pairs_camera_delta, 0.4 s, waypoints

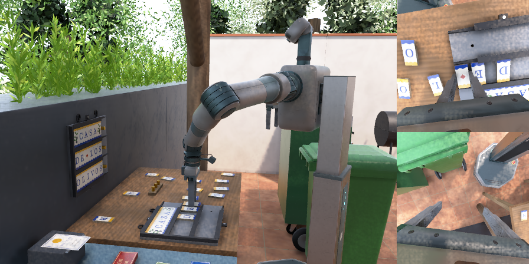R 478 -38 2078, -2 98 18, -56 14 -82, 128. L -26 299 1363, -1 98 18, -15 18 -97, 37. Base. Camera 1367, 1 -98 -18

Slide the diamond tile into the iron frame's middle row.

R: position x=+0 y=+0 z=+0 | L: position x=-6 y=+9 z=-42 rotation rx=-0.1 ry=+0.0 rz=+0.1 grip=-10 | base forward=+0 left=+0 turn_left=+0.0
